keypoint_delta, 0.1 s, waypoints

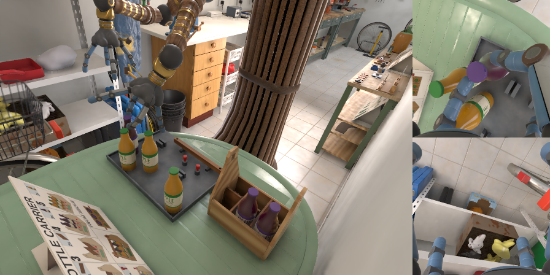R -417 442 1066, -3 100 -9, -89 -7 -44, 195, tips 0 -110 179, 109 0 179, 0 109 179, -109 0 179. L -244 494 721, -53 82 -22, -39 0 92, 42, tips 0 31 179, 146 0 158, 0 -31 179, -144 0 159. Base. Camera 1384, 6 60 79, 100 -10 0

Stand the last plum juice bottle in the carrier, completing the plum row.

R500500499499501501499500501 L500500500502500496498500505t500498500i500500500m500503500r498500498 B500500500
